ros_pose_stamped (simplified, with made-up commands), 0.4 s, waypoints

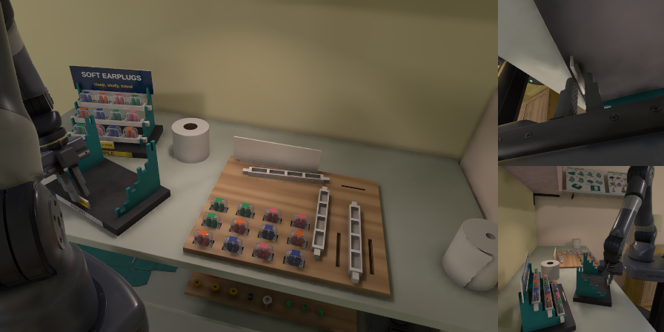R 301 255 793, -1 -35 -94, 100 -3 0, 13. Base. Camera -40 -365 1320, 72 39 -58, 50 -86 5
pose: {position: {x: 0.3006, y: 0.2547, z: 0.7931}, orientation: {x: 0.707, y: 0.685, z: -0.126, w: 0.125}}
gripper: {position: 0.0130}
base: {forward: 0.0000, left: 0.0000, turn_left: 0.000}

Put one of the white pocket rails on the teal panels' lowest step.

pose: {position: {x: 0.3102, y: 0.2325, z: 0.8559}, orientation: {x: 0.705, y: 0.687, z: -0.124, w: 0.124}}
gripper: {position: 0.0290}
